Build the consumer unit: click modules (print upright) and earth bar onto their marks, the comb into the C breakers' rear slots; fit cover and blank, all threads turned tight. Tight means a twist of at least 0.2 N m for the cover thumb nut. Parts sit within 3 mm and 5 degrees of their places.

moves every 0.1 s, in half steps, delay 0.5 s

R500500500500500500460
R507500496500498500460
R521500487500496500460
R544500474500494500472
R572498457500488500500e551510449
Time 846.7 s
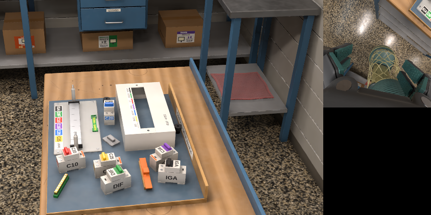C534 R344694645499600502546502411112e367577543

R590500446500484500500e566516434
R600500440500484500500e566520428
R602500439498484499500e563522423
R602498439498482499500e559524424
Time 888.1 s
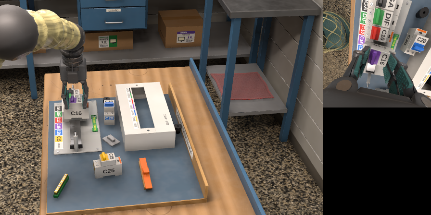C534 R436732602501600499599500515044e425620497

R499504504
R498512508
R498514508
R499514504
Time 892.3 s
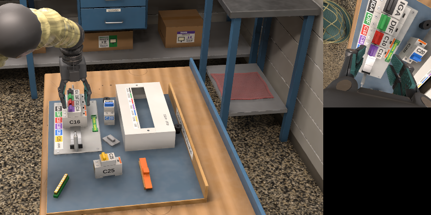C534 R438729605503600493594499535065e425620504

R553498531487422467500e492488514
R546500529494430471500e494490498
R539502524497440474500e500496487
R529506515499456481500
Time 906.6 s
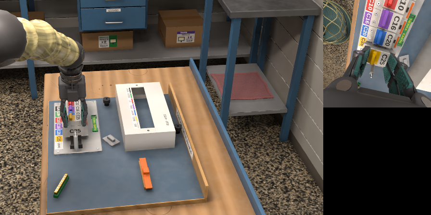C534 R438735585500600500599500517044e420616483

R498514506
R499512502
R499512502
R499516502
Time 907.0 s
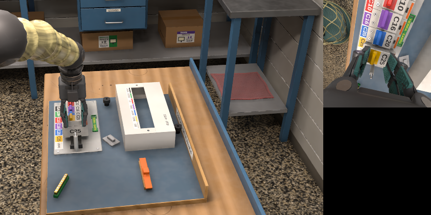C534 R438736585500600500599500516044e420616484

R499520502
R499530502e510514507
R500538500e512518508
R500540500e512516508
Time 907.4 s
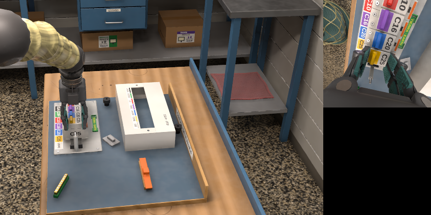C534 R438739586500600500599500516044e421617486

R499536502500500500500e510514509
R499530502
R499522502
R499514502
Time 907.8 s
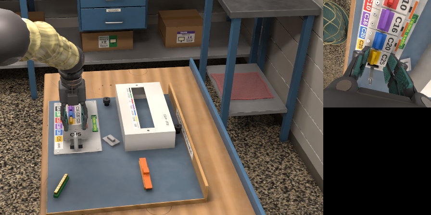C534 R438739586500600500599500517045e422617486

R499510502
R499508504
hold
hold
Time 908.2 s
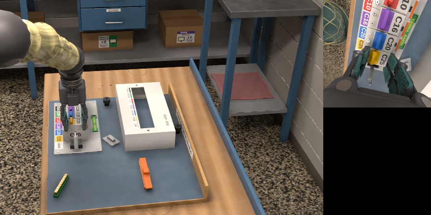C534 R438739586500600500599500517044e422618486

R499500502
hold
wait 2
R499498502
hold
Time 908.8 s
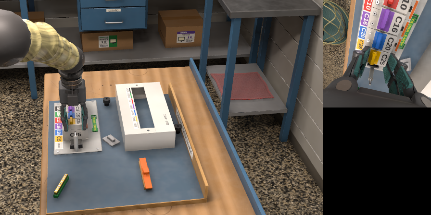C534 R438739586500600500599500517044e421617486

hold
hold
R500500500500500500513
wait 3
R498498501
R498488501
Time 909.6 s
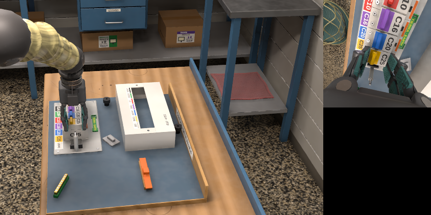C534 R438739586500600500599500517046e421617486

R499476502
R500460500
R499454496500502500478
R498466479500506500500e487492467
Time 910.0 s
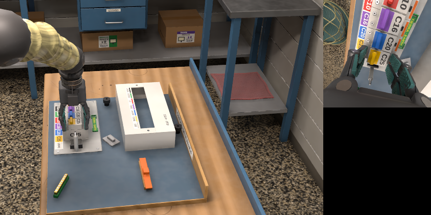C534 R438739586500600500599500517058e421617486

R497486455500510500500
R497496422500514500500
R494500396500520500500e471502403
R493506385500524500500e467510394
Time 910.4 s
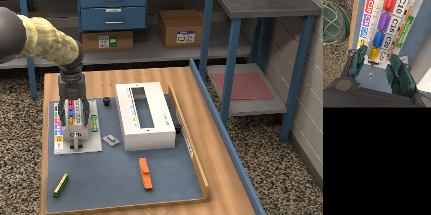C534 R438732585501600500599499516058e419614483

R492516381498524501500e466516393
R495532379498524501500e465524395
R494544383498524499500e468532400
R494546396498522499500e470534412
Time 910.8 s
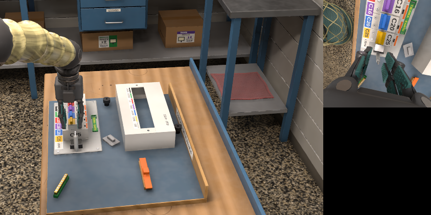C534 R437730570501600501600499505036e414613467

R494542410498518499500e472532427
R496530438498512501500e479524452
R498518466498508501500e489514474
R498508485
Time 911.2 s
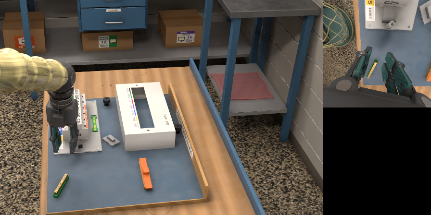C534 R436736544500600501599500487036e406619443

hold
hold
R499500502
R501508502
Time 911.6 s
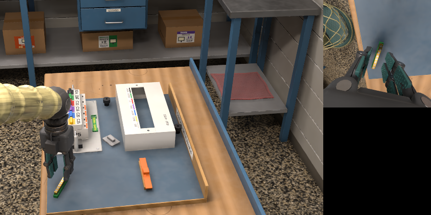C534 R435744529500600501597500477036e401625431

R501516502
R502526501
R500530500
R499524502
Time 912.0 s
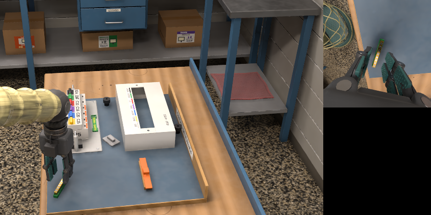C534 R435744529500600500597500476036e401625431

R499514502
R499506502
hold
R500500500
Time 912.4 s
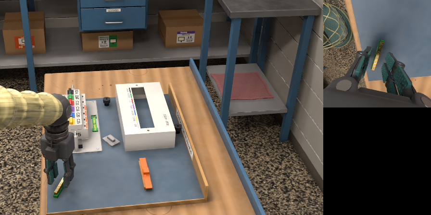C534 R435749529500600500597500476036e404626433

R500500500501500498465
hold
hold
hold
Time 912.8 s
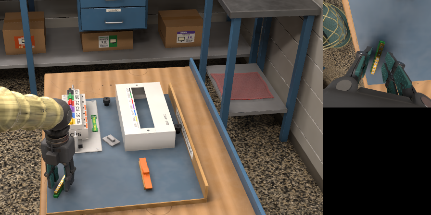C534 R435751529500600500597500476036e405626434

hold
hold
R499484502e496500493
R500464506500498500500e490494493
R503436526500496500500e488476507
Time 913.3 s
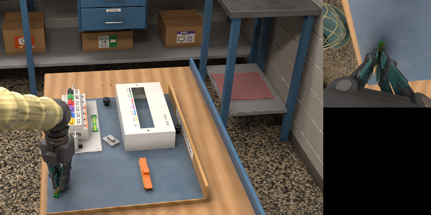C534 R435751529501600500597499477008e405626434

R508414550498492499500e493462529
R517414582498488501500e511454562
R522428607499486502500e527456590
R525458618502484501500e537466605
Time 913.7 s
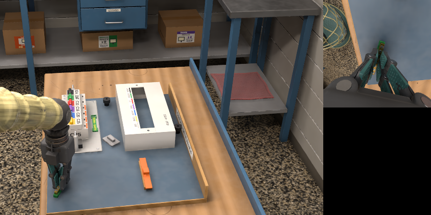C534 R436747529501600500597500477008e404626433

R525480625502482501500e545478614
R525494623502482501500e547494615
R527498625502482499500e542500615
R525502623502482499500e539506612
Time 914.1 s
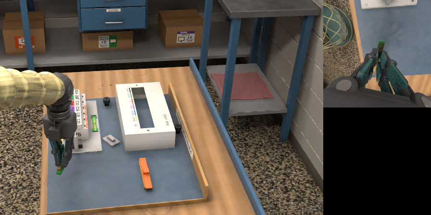C534 R438732542500600499599500484008e405616445

R524506622502482499500e537512612
R524524620502484499500e537522614
R524544614502484499500e537536614
R520562594501486498500e534544596
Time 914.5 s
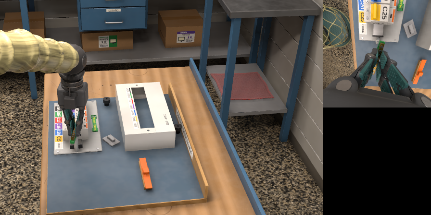C534 R444727569500600499600500497008e415613471

R515568569502490499500e529544578
R509556538502494499500e519532548
R505536516
R501516502
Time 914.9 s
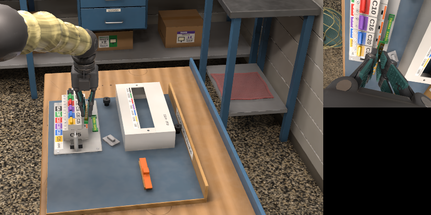C534 R449730596500600499600500510008e423618497

hold
R500500500
hold
hold
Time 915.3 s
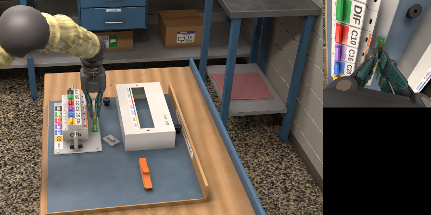C534 R452744609500600500599500517008e427625509

hold
R496506499
R492514498
R494516498
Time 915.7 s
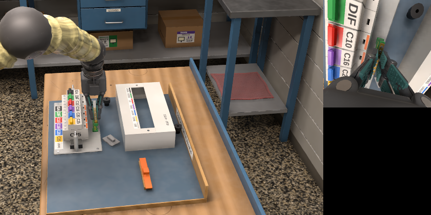C534 R452744609501600500599499517008e428625509

R498514499
R498512501
R499514502
R500516500
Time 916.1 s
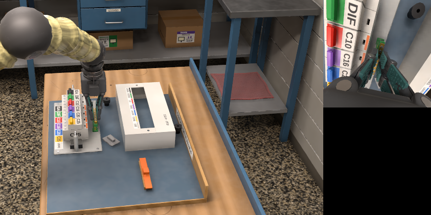C534 R451746609501600500599499517008e428625509

R498522499
R498530499499500502500
R498536499e513524504
R498538499
